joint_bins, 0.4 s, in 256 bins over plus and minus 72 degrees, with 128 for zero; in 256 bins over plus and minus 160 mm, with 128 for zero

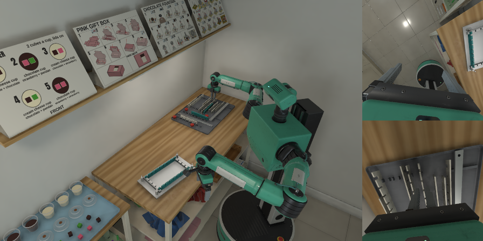R joints 106 126 -100 77 -99 90 -89, 98 -875 72, 0 0 -100, -66 75 0, 15. L joints 117 48 -100 95 -71 98 -132, 587 273 320, 0 0 -100, 0 -100 0, 110. Torso joints 565. Base. Camera 917 1061 1329, -21 -78 -59, -97 25 2

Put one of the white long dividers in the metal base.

128 128 127 127 128 127 127 36 128 128 128 128 128 128 128 255 128 128 128 128
